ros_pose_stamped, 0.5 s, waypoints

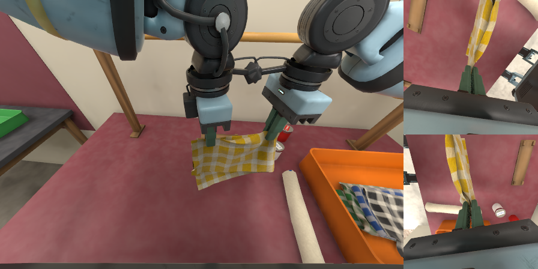R 426 -162 1092, -1 6 -100, 99 15 -1, 6. L 404 -18 1093, -1 -5 -100, -99 -14 1, 3. Base. Head 0 45. Camera 195 1 1316, 71 0 -70, 0 -100 0
right_pose: {position: {x: 0.4262, y: -0.1618, z: 1.0916}, orientation: {x: -0.652, y: -0.758, z: -0.017, w: 0.024}}
right_gripper: {position: 0.0057}
left_pose: {position: {x: 0.4043, y: -0.0180, z: 1.0926}, orientation: {x: 0.756, y: -0.654, z: 0.015, w: 0.022}}
left_gripper: {position: 0.0033}
base: {forward: 0.0000, left: 0.0000, turn_left: 0.000}
head: {pan: 0.001, tilt: 0.782}

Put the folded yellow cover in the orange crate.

right_pose: {position: {x: 0.4254, y: -0.1620, z: 1.0920}, orientation: {x: -0.652, y: -0.758, z: -0.018, w: 0.024}}
right_gripper: {position: 0.0044}
left_pose: {position: {x: 0.4037, y: -0.0183, z: 1.0930}, orientation: {x: 0.757, y: -0.653, z: 0.015, w: 0.022}}
left_gripper: {position: 0.0000}
base: {forward: -0.0175, left: -0.0876, turn_left: -0.042}
